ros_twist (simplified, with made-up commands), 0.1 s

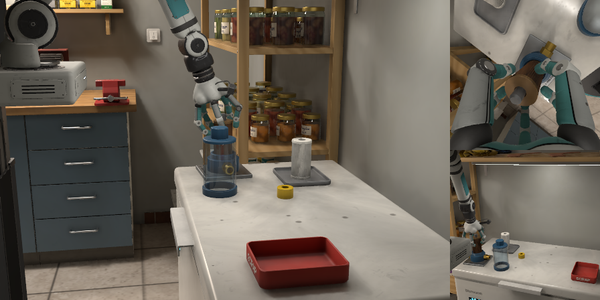R 548 129 141, 33 9 -94, -89 38 -27, 63, tips 0 -40 146, 38 -12 146, 23 32 146, -23 32 146, -40 -13 146. Base. Camera 315 -1400 445, 15 96 -23, 99 -16 0

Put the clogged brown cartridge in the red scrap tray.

twist: {linear: {x: -0.002, y: 0.003, z: -0.050}, angular: {x: 0.00, y: 0.00, z: 0.00}}
gripper: {position: 0.055}
thumb: {thumb_x: 0.000, thumb_y: 0.011, thumb_z: 0.000}
index: {index_x: -0.012, index_y: 0.004, index_z: 0.000}
middle: {middle_x: -0.008, middle_y: -0.011, middle_z: 0.000}
ring: {ring_x: 0.008, ring_y: -0.012, ring_z: 0.000}
little: {little_x: 0.011, little_y: 0.013, little_z: 0.000}
cmd_vel: {linear: {x: 0.000, y: 0.000}, angular: {z: 0.00}}
